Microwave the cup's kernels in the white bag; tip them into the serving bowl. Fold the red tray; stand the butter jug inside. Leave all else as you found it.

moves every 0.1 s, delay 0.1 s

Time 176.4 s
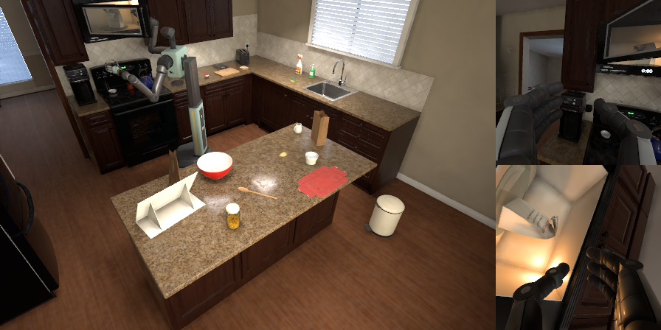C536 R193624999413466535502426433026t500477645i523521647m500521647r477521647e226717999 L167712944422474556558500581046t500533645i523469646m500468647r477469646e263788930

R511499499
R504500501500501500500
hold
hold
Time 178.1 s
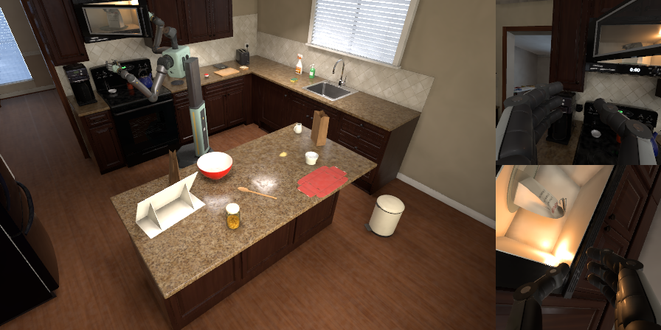C536 R216624999418466546493426434026t500477645i523521647m500521647r477521647e242717999 L166712958429474565568500574046t500533645i523469646m500468647r477469646e260788932

B471512444
B478508456
B486505472
hold
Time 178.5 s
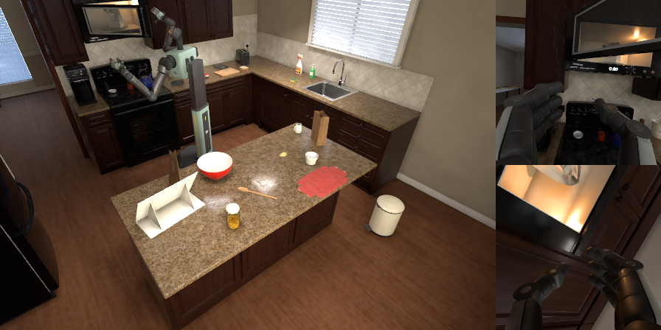C536 R245623999427466559483426435026t500477645i523521647m500521647r477521647e268717999 L169711976441474576579500562046t500533645i523469646m500468647r477469646e256788936

hold
hold
hold
hold
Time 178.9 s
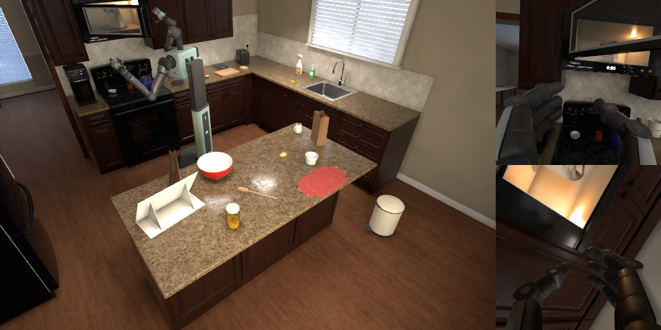C536 R245624999428467560481426436026t500477645i523521647m500521647r477521647e270717999 L168712979442474577580500560046t500533645i523469646m500468647r477469646e255788936

hold
hold
hold
hold
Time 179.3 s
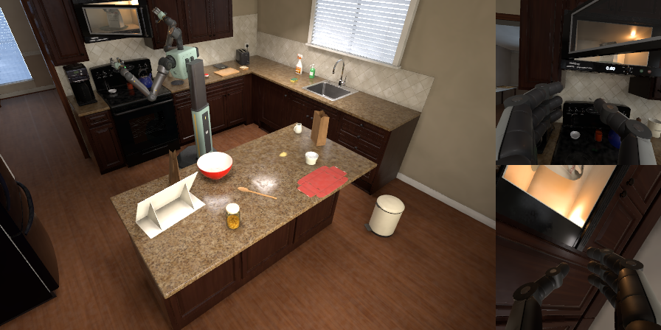C536 R247624999428466560482426436026t500477645i523521647m500521647r477521647e270717999 L169712978442474577580500560046t500533645i523469646m500468647r477469646e255788936

hold
R500523514486491509500t500498500i500502500m500502500r500502500e506531510 L500485516501504501500t500498500i500502500m500502500r500502500
R499546525472483518500t500494500i500506500m500505500r500506500e509558509 L498470530502508501500t500499500i500501500m500501500r500501500
R497555533467480521500t500491500i500509500m500508500r500509500e509567497 L496465538502509501500t500493499i500503500m500504500r500503500
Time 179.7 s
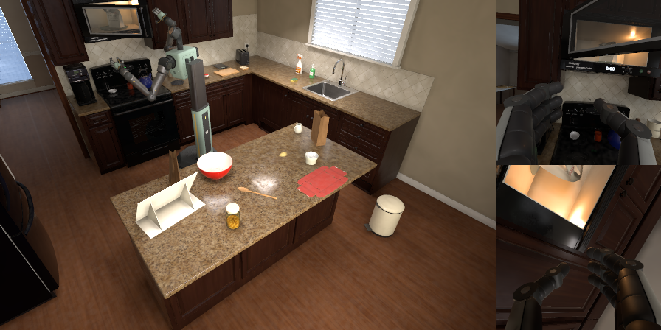C536 R246627999426467559489420441027t500477645i523521647m500522647r477521647e271722999 L168710981444473578581500558046t500532645i523469646m500469647r477469646e253787937

R496555534467479522500t500489500i500511500m500510500r500511500e509564485 L496466538502509501500t500499500i500501500m500501500r500501500
R496552530469480521500t500488500i500511500m500511500r500511500e505555469 L497468534502508501500t500499500
R499548527470482520500t500488500i500511500m500512500r500511500e495533449 L497469530502508501500t500490498i500505499m500505499r500505499
R500550524469482520500t500488500i500512500m500512500r500511500e491513449 L498468530502508501500t500499500i500502500m500502500r500502500
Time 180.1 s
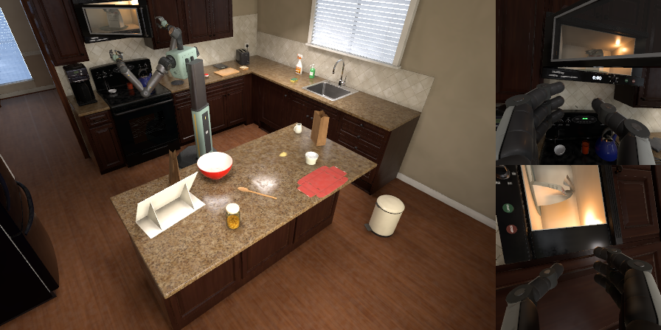C536 R243652999419469550530405489048t500467645i523533647m500532647r477533647e272749999 L166695997455470584588499547041t500529645i523471646m500471647r477471646e240778939

R499557522467482519500t500488500i500512500m500512500r500512500e505523477 L497467532502509501500t500495499i500503500m500503500r500503500
R500564522465483517500t500487500i500512500m500512500r500512500e525549501 L497467536502509501500t500503501i500500501m500500501r500500501
R501569521462483515500t500487500i500512500m500512500r500512500e538564503 L498466540502509502500
R501570516460483514500t500487500i500511500m500512500r500512500e550569500 L498466540502509502500
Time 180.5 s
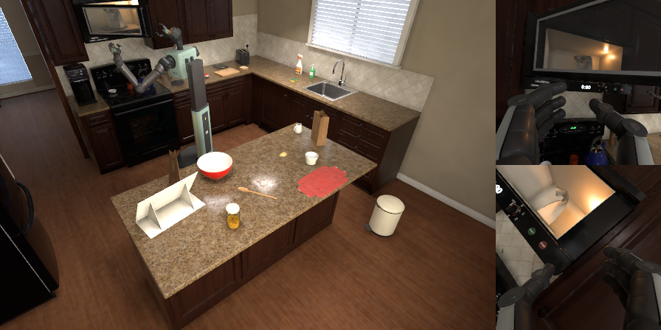C536 R241672999416467544550421536072t500455646i523545647m500545647r477544647e275761999 L164683999465468588593499537034t500525644i523474646m500474646r477474646e227768945

R500568511461484514500t500488499i500511499m500511499r500511499e559565495 L497466536502508501500
R499570508461484514500e562557488 L496466533503508501500
R500568507462484514500i500504500e555543484 L497467532503508501500
R501545505475490509500m500501500e535524488 L499478522501506501500
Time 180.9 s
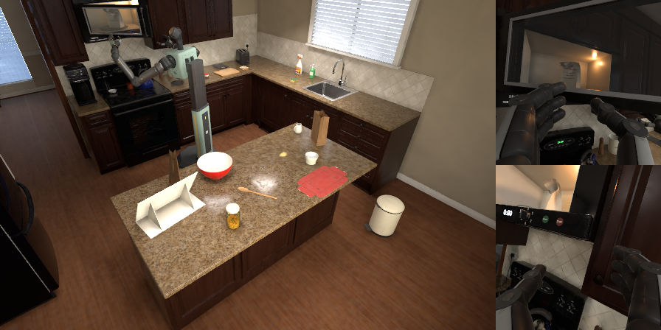C536 R240707999412473539545476586102t500440645i523559646m500559647r477559647e299789999 L162667999479464591598500522037t500528645i523473647m500473647r477473647e217755955

R501518503490496504500e513508495 L500491509500502500500
Rt500499500e501500499
hold
hold
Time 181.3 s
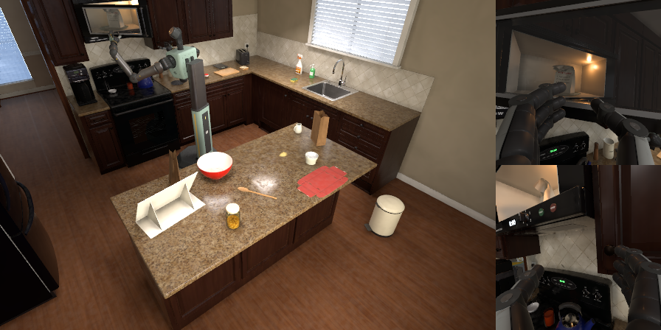C536 R239719999411474537538501593105t500438645i523561647m500561646r477561646e309795999 L161661999484463592599500517037t500528645i523473647m500473647r477473647e214749959

hold
R501499501
L502500501
R501499501
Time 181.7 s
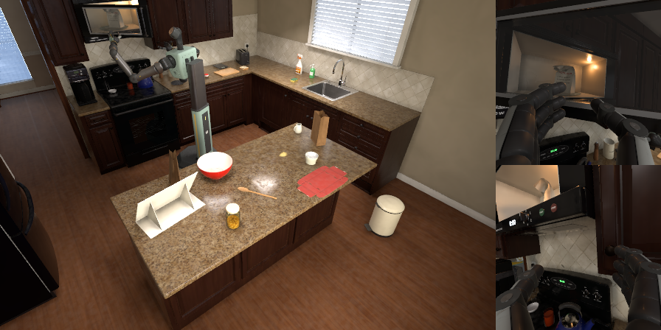C536 R239719999411474537538500593105t500437645i523561647m500561646r477561646e308795999 L161661999484463591599500517037t500528645i523473647m500473647r477473647e214750959

hold
hold
hold
L507498513500498500500
L511498526500496500500
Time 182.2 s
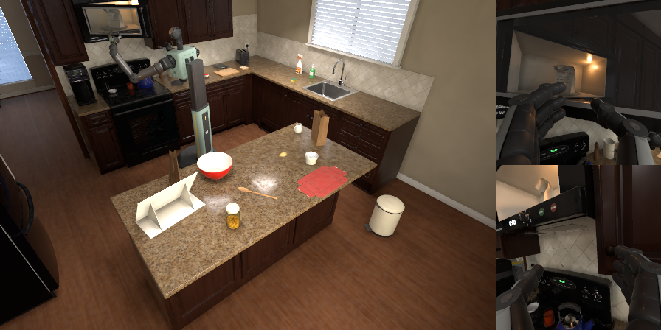C536 R239719999411474537538500593105t500437645i523561647m500561646r477561646e308795999 L161662999484463591599500517037t500528645i523473647m500473647r477473647e214750959

L511498529500496500500
L509498527500496500500
L507499530500495500500
L507499536501494500500
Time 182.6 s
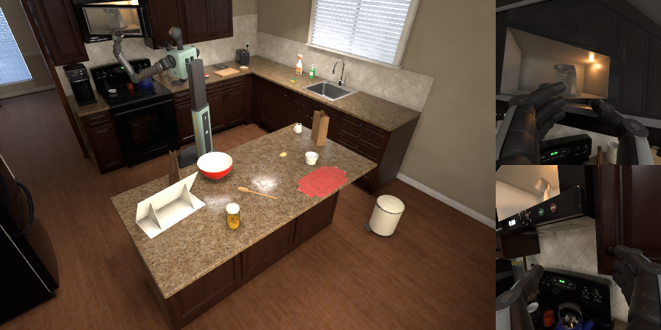C536 R239719999411474537538500593105t500437645i523561647m500561646r477561646e308795999 L164661999479463590597500523037t500528645i523473647m500473647r477473647e214752966

L506500545500493500500
L505499549500493500500
L503499550500492500500t500502501
R502500501 L500499549500492500500
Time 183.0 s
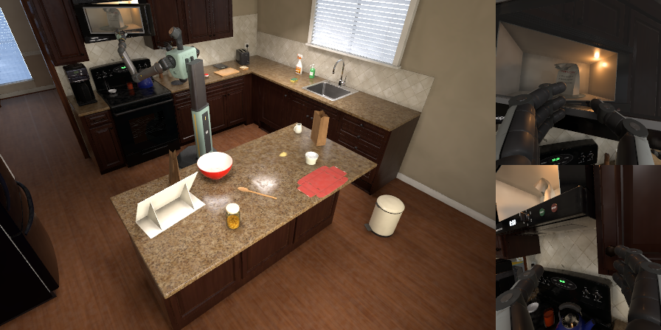C536 R239719999411474537538500593105t500437645i523561647m500561646r477561646e308795999 L166661999471463588595500531036t500527645i523473647m500473647r477473647e215754977

L498499547500492500500
L495499545500492500500t500501500
L493499542500493500500
L492499538500493500500t500500499
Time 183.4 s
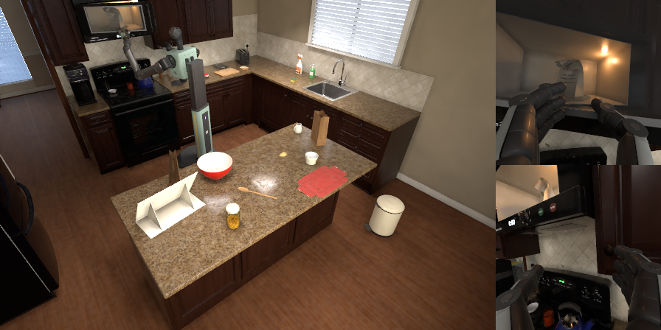C536 R239719999411474537538500593105t500437645i523561647m500561646r477561646e308795999 L164661999460463584590500543037t500529645i523473647m500473647r477473647e217753992

L491499534500494500500
L491500530501495500500
L492499525501495500500
L492499521500495500500
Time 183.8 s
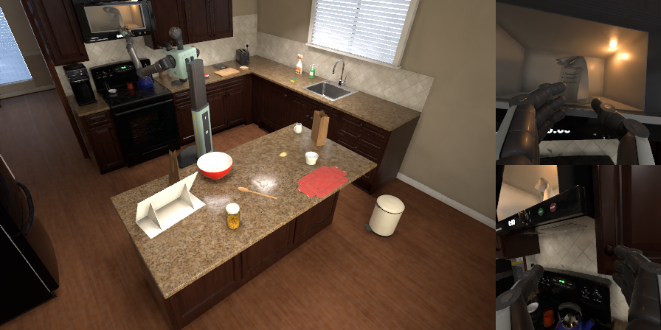C536 R239719999411474537538500593105t500437645i523561647m500561646r477561646e308795999 L159661999453463580586500551037t500528645i523473647m500473647r477473647e220750999

L493499518500496500500
L493500516500497500500
L493499514500497500500e500488509
L494498512500497500500
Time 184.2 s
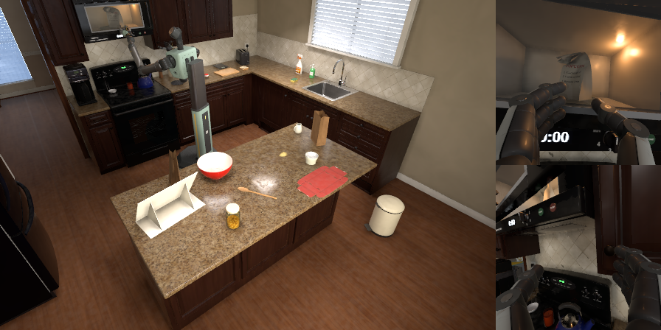C536 R239719999411474537538500593105t500437645i523561647m500561646r477561646e308795999 L156662999449463577583500555037t500528645i523473647m500473647r477473647e221746999

L496499509
L498499506501499500500
L499499502
L501499499500499500500
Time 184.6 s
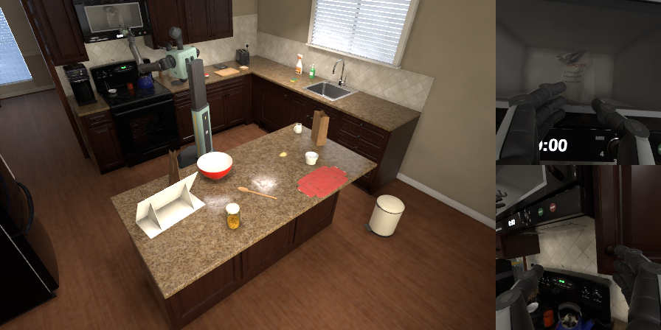C536 R239719999411474537538500593105t500437645i523561647m500561646r477561646e308795999 L153661999446462575581500558037t500528645i523473647m500473647r477473647e221743999

L501499498
hold
L503501497t500499501i500503500m500503500r500502500
L516510492497500498500t500496501i500506500m500506500r500506500
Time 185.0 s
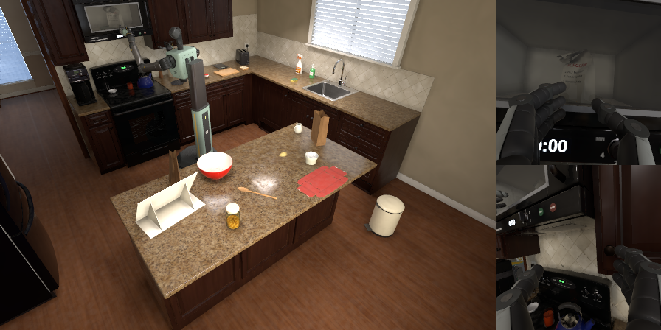C536 R239719999411474537538500593105t500437645i523561647m500561646r477561646e308795999 L152661999445462575581500559037t500528645i523473647m500473647r477473647e222742999

L529521488493500495500
L534527499489500491500t500495500i500505500m500505500r500505500
L535530513486499489500t500497499i500502499m500502499r500502499e506505507
L536530522484499488500t500491497i500505498m500506498r500505498e507498514
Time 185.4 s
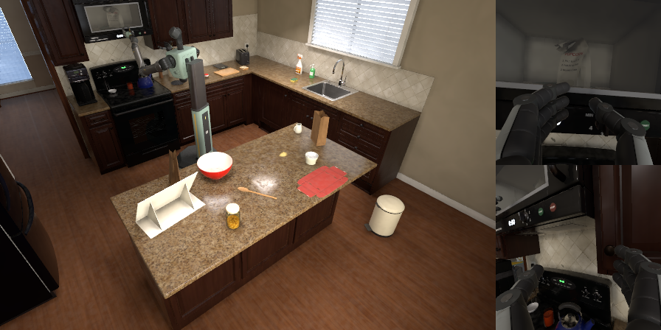C536 R239719999411474537538500593105t500437645i523561647m500561646r477561646e308795999 L160668999444471577581500559029t500525645i523478647m500478647r477478647e223750999

L533529522484499488500t500497500i500501500m500501500r500501500e509496518
L520517513490499493500t500495499i500502500m500502500r500502500
L507505503t500492498i500504499m500504499r500504499
Lt500501500i500499500m500499500r500499500
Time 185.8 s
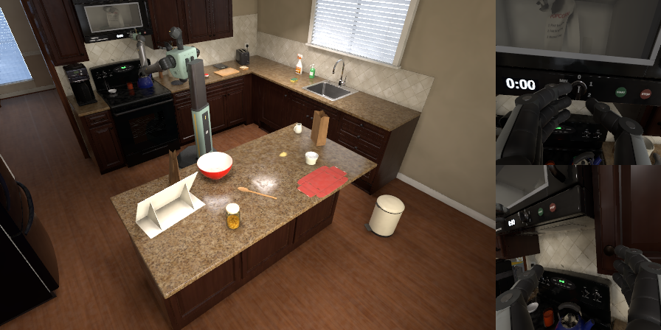C536 R239719999411474537538500593105t500437645i523561647m500561646r477561646e308795999 L175682999439499580580500561020t500520644i523482646m500482646r477481646e227749999

Lr500498501
L501498497t500505502i500497501
L502498499
L502498499
